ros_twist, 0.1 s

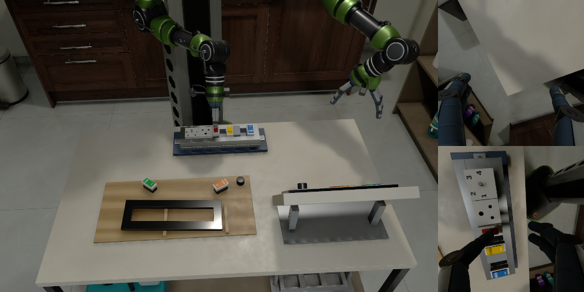R 376 -201 901, -15 7 -99, -84 52 16, 57, tips 0 -38 146, 12 36 146, -12 36 146. L 657 171 958, 0 0 -100, -86 -51 0, 126, tips 0 75 145, 12 -74 147, -12 -74 147. Base. Camera 1206 -717 1762, -59 37 -72, 55 83 -2

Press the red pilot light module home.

right_twist: {linear: {x: 0.009, y: 0.003, z: -0.046}, angular: {x: 0.00, y: 0.00, z: 0.00}}
right_gripper: {position: 0.057}
right_thumb: {thumb_x: 0.000, thumb_y: 0.000, thumb_z: 0.000}
right_index: {index_x: 0.000, index_y: 0.000, index_z: 0.000}
right_middle: {middle_x: 0.000, middle_y: 0.000, middle_z: 0.000}
left_twist: {linear: {x: 0.000, y: 0.000, z: 0.000}, angular: {x: 0.00, y: 0.00, z: 0.00}}
left_gripper: {position: 0.126}
left_thumb: {thumb_x: 0.000, thumb_y: 0.000, thumb_z: 0.000}
left_index: {index_x: 0.000, index_y: 0.000, index_z: 0.000}
left_middle: {middle_x: 0.000, middle_y: 0.000, middle_z: 0.000}
cmd_vel: {linear: {x: 0.000, y: 0.000}, angular: {z: 0.00}}
